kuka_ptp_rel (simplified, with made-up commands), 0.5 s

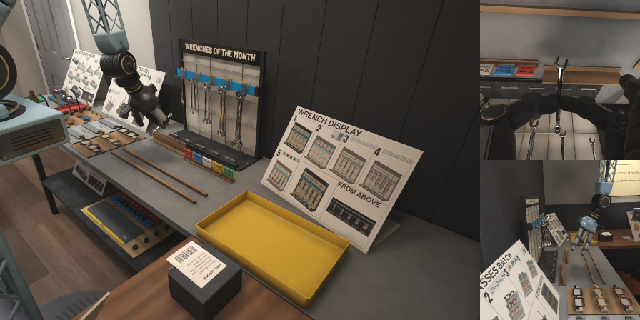R joints -11 32 -11 144 -6 -24 -73, 569 -8 999, 48 -4 -88, 13 99 3, 0, tips 0 -13 158, 30 95 176, 0 9 160, -30 95 176. Torso joints 653. Camera -171 -827 1437, 75 46 -48, 53 -84 3

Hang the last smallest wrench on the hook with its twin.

PTP_REL {A1 -12.20, A2 4.72, A3 -3.80, A4 0.22, A5 15.82, A6 -21.71, A7 -3.92}
GRIP(0.5)
SET_torso({t1 0.8})
